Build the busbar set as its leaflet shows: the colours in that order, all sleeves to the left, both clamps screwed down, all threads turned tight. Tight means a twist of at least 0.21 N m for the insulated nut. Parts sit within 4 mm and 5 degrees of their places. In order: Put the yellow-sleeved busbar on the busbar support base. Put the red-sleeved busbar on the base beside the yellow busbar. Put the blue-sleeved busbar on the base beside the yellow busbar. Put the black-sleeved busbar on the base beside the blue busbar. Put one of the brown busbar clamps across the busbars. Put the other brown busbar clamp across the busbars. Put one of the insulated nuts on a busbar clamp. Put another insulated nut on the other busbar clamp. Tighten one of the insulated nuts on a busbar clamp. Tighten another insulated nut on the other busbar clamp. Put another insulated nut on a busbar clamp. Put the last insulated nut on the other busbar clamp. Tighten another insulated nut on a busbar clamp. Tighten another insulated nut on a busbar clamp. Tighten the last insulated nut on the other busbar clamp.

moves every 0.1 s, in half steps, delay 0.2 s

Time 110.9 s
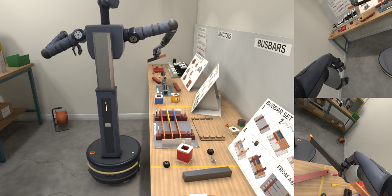C520 R520593784500600500407500536000t516540624i521556626m504553625r487550622l472552609e549515705 L321583791500600499415500447024t515473624i521434625m504434625r488433621l472431609e281568710

B442500499
B438500499
B436500499
B437500499
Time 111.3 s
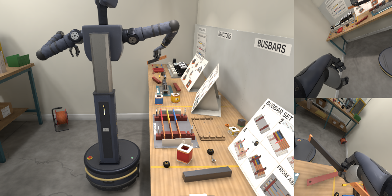C520 R521593757500600500407500536000t516540624i521556626m504553625r487550622l472552609e548515675 L321583764500600500415500447024t515473624i521434625m504434625r488433621l472431609e281568682

B439500499
B443500499
B450500499
B459500499
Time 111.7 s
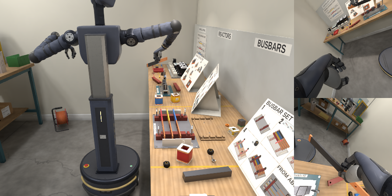C520 R520593732500600500407500536000t516540624i521556626m504553625r487550622l472552609e548515654 L321582740500600500415500447024t515473624i521434625m504434625r488433621l472431609e280568661

B468500499
B479500499
B491500500
B498500498
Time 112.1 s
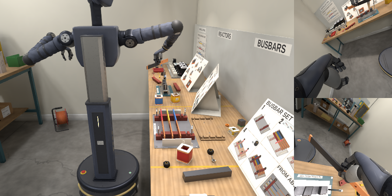C520 R520593711500600501407500537000t516540624i521556626m504553625r487550622l472552609e548515633 L320582719500600500415500447024t515473624i521434625m504434625r488433621l472431609e280568641

B501500493
B501500487
B500500481
Rt499521491m500497498r501497498 B499500475
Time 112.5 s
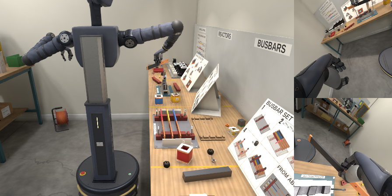C520 R521593710500600500408500538000t516540624i521556626m504553625r487550622l472552609e548515630 L322583721500600500414500449024t515473624i521434625m504434625r488433621l472431609e280568643

R501496494 L501498497 B500500469
B500500463
B500500458
R500496500 B500500454
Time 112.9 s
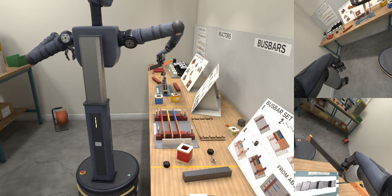C520 R528593699500600500411500546001t516540624i521556626m504554625r488550622l472552609e547515617 L330582727500600500410500456024t515473624i521434625m504434625r488433621l472431609e282568655

B500500449
B500500444
B500500440
R499496498 L500500500 B500500436
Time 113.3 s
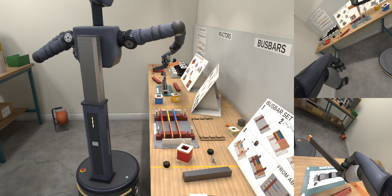C520 R538593681500600500419500558001t516540624i521556626m504554625r488550622l472552609e545515595 L346583738500600500405500470024t515473624i521434625m504434625r488433621l472431609e289568675

B500500432
L500500500 B500500429
B500500426
B500500423
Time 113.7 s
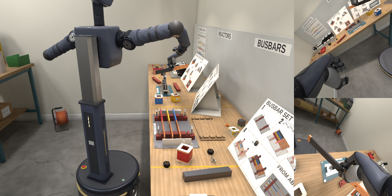C520 R547593654500600500432500573001t516540624i521556626m504554625r488550621l472552609e536514568 L371583749500600500401500490024t515473624i521434625m504434625r488433621l472431609e302568699

R499496498 B500500421
B500500419
Rr500498499 B500500418
B500500416
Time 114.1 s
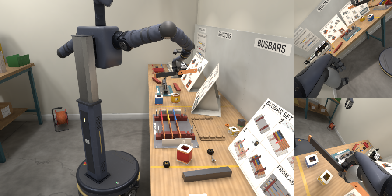C520 R550593625500600500449500586001t516540624i521556626m504554625r488550621l472552609e523514547 L398583755500600500401500510024t515473624i521434625m504434625r488433621l472431609e317568717

B500500416
B500500416
B500500416
B500500416
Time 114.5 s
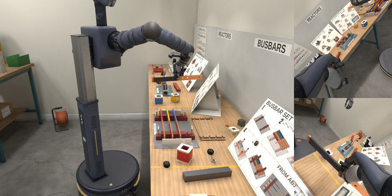C520 R546593590500600500472500596001t515540624i521556626m504554625r487551622l472552609e500514521 L431583754500600500406500535024t515473624i521434625m504434625r488433621l472431609e344568738

B500500417
B500500419
B500500422
B500500424
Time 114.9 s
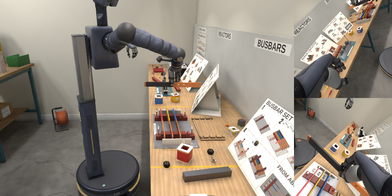C520 R532593556500600500498500600001t515540624i521556626m504554625r487551622l472552609e471514501 L464583744500600500419500558024t515473624i521434625m504434625r488433621l472431609e375567752

B500500426
B500500429
B500500433
B500500437
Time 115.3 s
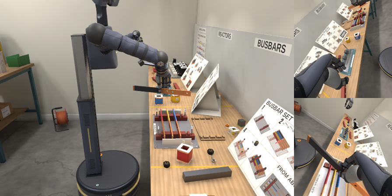C520 R510593527500600500524500597001t515540624i521556626m504554625r487551622l472552609e433514489 L493583726500600500437500577024t515473624i521434625m504434625r488433621l472431609e413567757

B500500441
R499496503 B500500446
B500500450
B500500455
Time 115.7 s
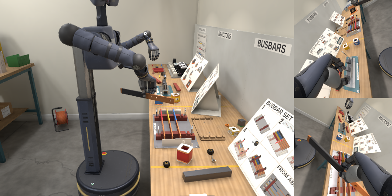C520 R490593510500600500542500591001t515540624i521556626m504554625r487551622l472552609e407514488 L511583709500600500453500588024t515473624i521434625m504434625r488433621l472431609e437567754

B500500460
B500500466
R501496502 L498500504 B500500471
B500500477
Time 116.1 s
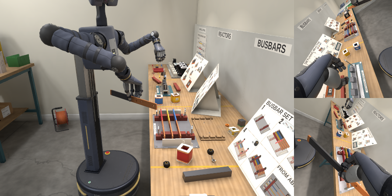C520 R474593500500600500554500584001t515540624i521556626m504554625r487551622l472552609e390514489 L521583695500600500465500594024t515473624i521434625m504434625r488433621l472431609e454567750

B500500482
R502494503 L499500503 B500500488
B500500494
R499496503
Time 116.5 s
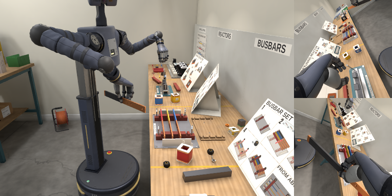C520 R466593497500600500559500581001t515540624i521556626m504554625r487551622l472552609e384515490 L525583688500600500471500596024t515473624i521434625m504434625r488433621l472431609e460568747

hold
hold
hold
R523502509500506500500
R551510519500512500500
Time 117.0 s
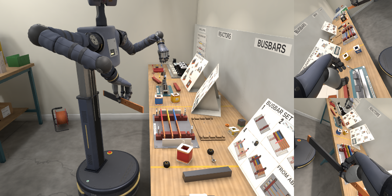C520 R465593496500600500560500580001t515540624i521556626m504554625r487551622l472552609e382515491 L526583687500600500472500596024t515473624i521434625m504434625r488433621l472431609e461568747

R579520528502518499500
R600524534502524499500
R611528539502528499500
R615528541502528499500
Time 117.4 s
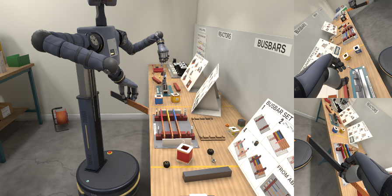C520 R478597501500600501568499573001t515540624i521556626m504554625r487551622l472552609e390529486 L526583687500600500472500596024t515473624i521434625m504434625r488433621l472431609e461568747

R617526541502528499500
R620526542501530497500e595602513
R618528543501530497500e598580520
R618528543501528497500e601568528
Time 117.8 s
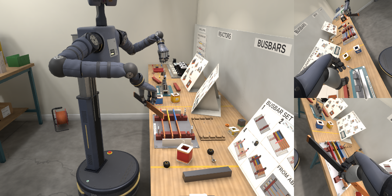C520 R503604510500600503582498557001t515540624i521556626m504554625r487551622l472552609e409556486 L526583687500600500472500596024t515473624i521434625m504434625r488433621l472431609e461568747

R617528541501528497500e603556534
R615528541501528497500
R609534540501526497500
R598542535499524496500
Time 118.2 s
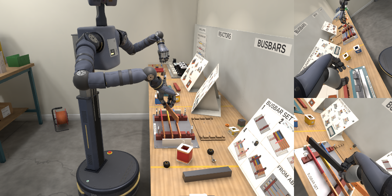C520 R529612519501600504593497537001t515540624i521556626m504554625r487551622l472552609e432570494 L526583687500600500472500596024t515473624i521434625m504434625r488433621l472431609e461568747

R567558525498516497500
R535572513499508498500
R512566504499504498500i499484493m500497499
R500548500
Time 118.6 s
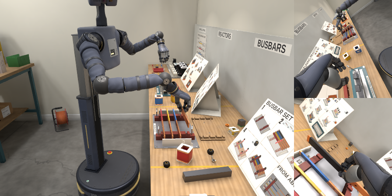C520 R548624525503600504597497523001t515540624i521556626m504554625r487551622l472552609e445578504 L526583687500600500472500596024t515473624i521434625m504434625r488433621l472431609e461568747

R497524499
R500506500
hold
R498496501
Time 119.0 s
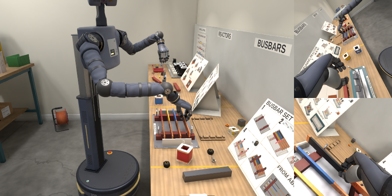C520 R548633525503600504598496522001t515540624i520556626m503554625r487551622l472552609e445580506 L526583687500600500472500596024t515473624i521434625m504434625r488433621l472431609e461568747

hold
hold
hold
hold
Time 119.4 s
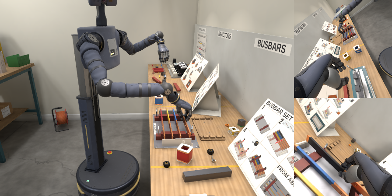C520 R548634526503600504598496522001t515540624i520556626m503554625r487551622l472552609e445580506 L526583687500600500472500596024t515473624i521434625m504434625r488433621l472431609e461568747

hold
R500494500
hold
R498494501
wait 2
R500498500497502499500
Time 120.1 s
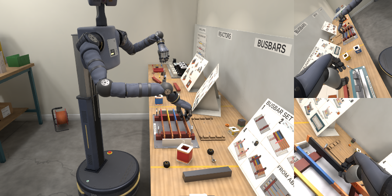C520 R548633526503600504597496522001t515540624i520556626m503554625r487551622l472552609e445580506 L526583687500600500472500596024t515473624i521434625m504434625r488433621l472431609e461568747

R501500502497504499500
R501502502
R498504501
R498510501498500501500
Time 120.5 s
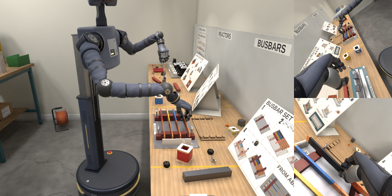C520 R549634526504600503598496520001t515540624i520556626m503554625r487551622l472552609e445580506 L526583687500600500472500596024t515473624i521434625m504434625r488433621l472431609e461568747

R498516501
R500518500
R499516498
R500508500
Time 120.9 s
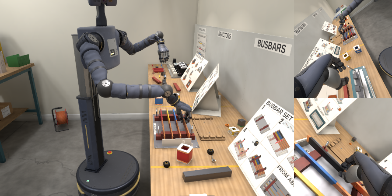C520 R549638526503600502598497520001t515540624i520556626m503554625r487551622l472552609e445581507 L526583687500600500472500596024t515473624i521434625m504434625r488433621l472431609e461568747

hold
hold
hold
Li500499500
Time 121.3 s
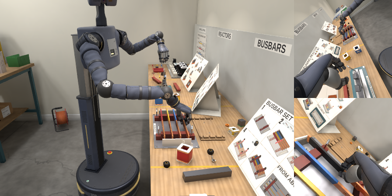C520 R549639526503600502598497520001t515540624i520556626m504554625r487551622l472552609e446582508 L526583687500600500472500596024t515473624i521434625m504434625r488433621l472431609e461568747

Lt499505501i501494501m500497500r500501500
Lt499516503i501481503m500487502r501512493l501505499
Lt500529501i502471501m501474502r502523476l506522488
Lt501532498i502472498m502468500r502525457l508531468
Lt501523496i502480496m502474498r503511459l504521459
